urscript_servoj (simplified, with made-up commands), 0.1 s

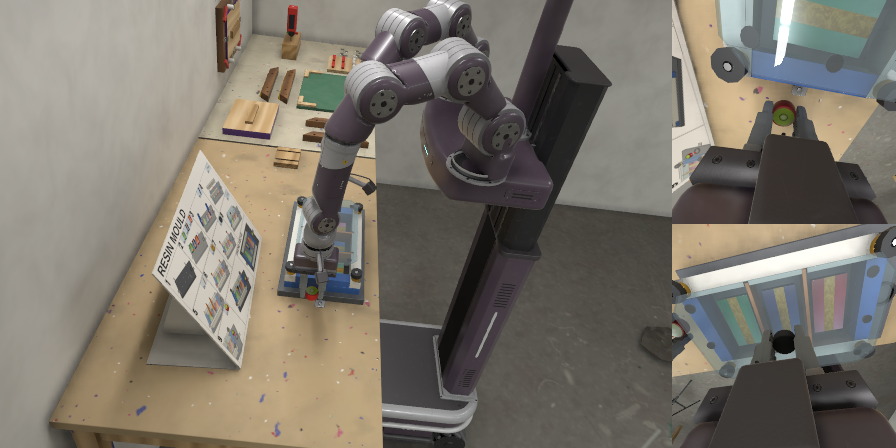R joints -47 49 31 73 -1 26 48, 360 126 117, 0 -1 -100, 0 -100 1, 29. L joints 21 44 46 81 2 8 -114, 381 314 61, 1 0 -100, -100 0 -1, 30. Torso joints 868. Base. Camera 377 1143 922, -3 -78 -62, -99 -5 11
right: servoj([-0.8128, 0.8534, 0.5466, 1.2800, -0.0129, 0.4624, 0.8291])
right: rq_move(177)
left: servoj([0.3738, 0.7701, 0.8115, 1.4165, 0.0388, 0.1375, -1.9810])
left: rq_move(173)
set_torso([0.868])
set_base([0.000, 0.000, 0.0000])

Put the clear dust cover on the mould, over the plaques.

right: servoj([-0.8138, 0.8683, 0.5467, 1.2700, -0.0201, 0.4589, 0.8349])
right: rq_move(204)
left: rq_move(254)
set_base([0.000, 0.000, -0.0001])
